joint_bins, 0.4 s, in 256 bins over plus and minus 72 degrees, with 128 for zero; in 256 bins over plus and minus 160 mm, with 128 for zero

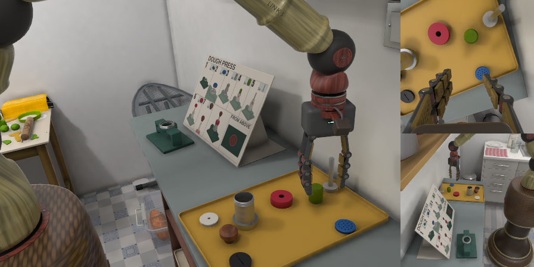R joints 8 31 23 78 0 48 -80, 684 -91 122, -1 1 -100, 95 -31 -1, 60. Torso joints 249. Camera 260 -627 574, 26 86 -43, 94 -34 -11

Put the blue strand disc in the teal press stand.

132 143 126 115 128 128 113 117 128
